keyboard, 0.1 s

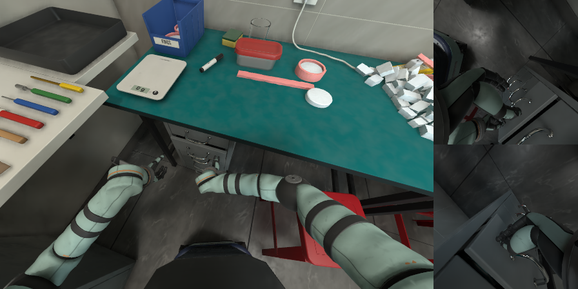R 17 661 301, 17 15 97, -3 99 -15, 0, tips 12 41 100, 20 40 105, 3 39 104. L -200 531 218, 27 42 87, 13 -91 40, 47, tips 13 -10 105, 18 -69 105, 4 -69 105. Base. Head -3 34. Camera 1096, 2 87 50, 100 -2 0

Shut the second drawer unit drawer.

R> w1 L> x1
